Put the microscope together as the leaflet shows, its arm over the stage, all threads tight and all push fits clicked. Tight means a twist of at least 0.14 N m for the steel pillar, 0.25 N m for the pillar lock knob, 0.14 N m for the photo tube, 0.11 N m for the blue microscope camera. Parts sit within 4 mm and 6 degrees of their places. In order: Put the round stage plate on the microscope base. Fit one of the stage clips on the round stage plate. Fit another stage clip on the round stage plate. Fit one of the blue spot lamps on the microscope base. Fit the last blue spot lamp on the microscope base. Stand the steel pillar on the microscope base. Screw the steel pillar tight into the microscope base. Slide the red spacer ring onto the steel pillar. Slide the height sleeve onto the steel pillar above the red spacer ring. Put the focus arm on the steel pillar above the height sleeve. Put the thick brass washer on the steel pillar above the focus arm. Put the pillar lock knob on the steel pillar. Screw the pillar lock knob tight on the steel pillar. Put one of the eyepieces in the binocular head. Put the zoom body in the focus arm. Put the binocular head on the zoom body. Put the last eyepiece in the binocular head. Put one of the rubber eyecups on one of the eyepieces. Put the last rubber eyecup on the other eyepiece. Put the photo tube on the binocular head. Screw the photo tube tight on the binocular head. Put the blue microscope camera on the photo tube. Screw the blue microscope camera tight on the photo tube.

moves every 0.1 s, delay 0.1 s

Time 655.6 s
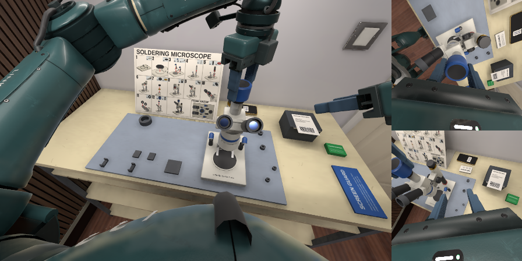C546 R570551318475571566593500536048e633534229 L525553330500600500568500573048e454520320 E510546

hold
hold
L500500500500500500524
hold
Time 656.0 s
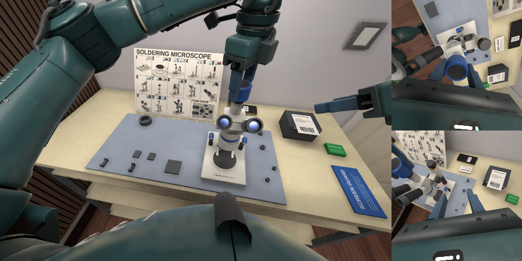C546 R570551318475571566593500536048e633534229 L525553330500600500567500574052e454520320 E510546

hold
hold
hold
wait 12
L500500500500496500500
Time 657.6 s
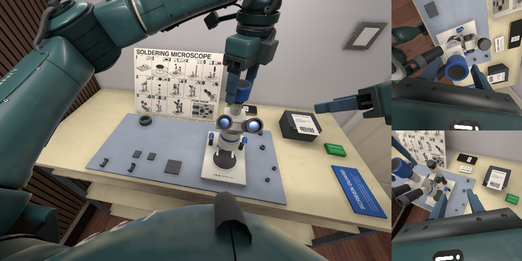C546 R570551318475571566593500536048e633534229 L525553330500600500567500574072e454520320 E510546

L500500500500485500500
L500500500500474500500
L500500500500469500500
L500500500500469500500
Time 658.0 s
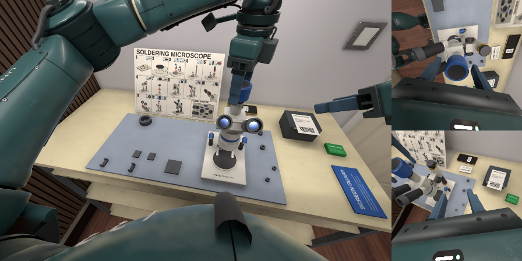C546 R570551318475571566593500536048e633534229 L525553330500600500545500589072e454519320 E510546

L500500501500469500500
L499500501500469499500
L499500500500469499500
L500500499500470500500
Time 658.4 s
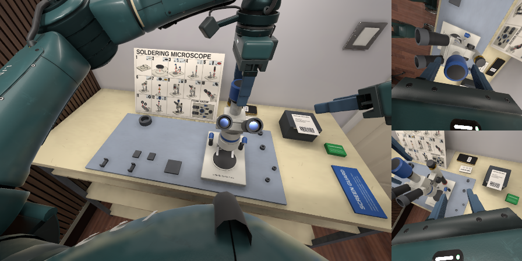C546 R570551318475571566593500536048e633534229 L525553331501600500500500600072e453518320 E510546

L500500500500474500500
L500500500500485500500
L500500500500495500500
hold
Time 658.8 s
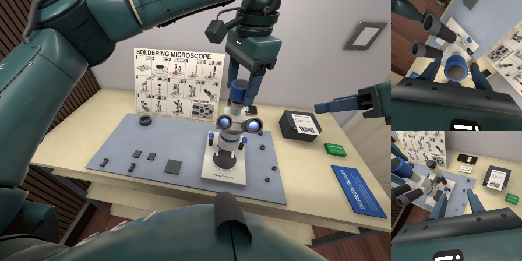C546 R570551318475571566593500536048e633534229 L525553330501600500470500595072e452517319 E510546

hold
L500500501
hold
L500500500
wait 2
L500500500500500500493
